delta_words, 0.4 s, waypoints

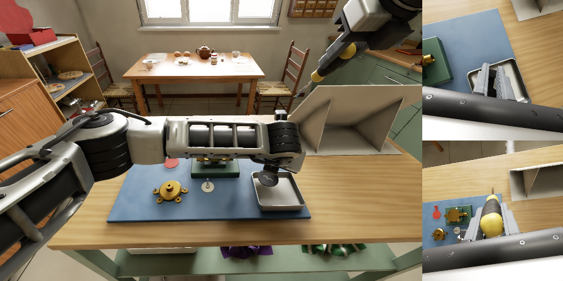R 257 106 384, -7 82 57, 99 0 12, 29. L 180 368 338, 28 81 51, 87 1 -49, 14. Base. Head -6 40. Camera 478, 0 65 76, 100 0 0

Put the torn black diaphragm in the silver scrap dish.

R right 0 tipaway 0 close 10 L right 20 down 23 near 15 tipaway 0 close 14 B500500500 E500500
